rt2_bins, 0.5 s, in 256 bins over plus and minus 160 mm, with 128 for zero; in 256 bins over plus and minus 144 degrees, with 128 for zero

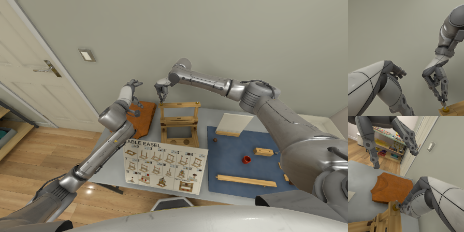R 695 3 285, -14 5 -99, 55 84 -4, 0, tips 17 43 135, 18 57 136, 7 48 67, -11 47 60. L 651 111 363, 59 -36 -72, -78 -6 -62, 104, tips 9 10 133, 25 -112 135, 6 -113 135, -11 -113 131. Base. Camera 132 -8 825, 62 -7 -79, -11 -99 0

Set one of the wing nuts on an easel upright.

0 127 128 121 128 128 128 255 128 128 127 128 128 128 128 128 128 128 128 128 128 128 128 128 128 128 0 128 128 128 128 128 128 128 128 128 128 128 128 128 128 128
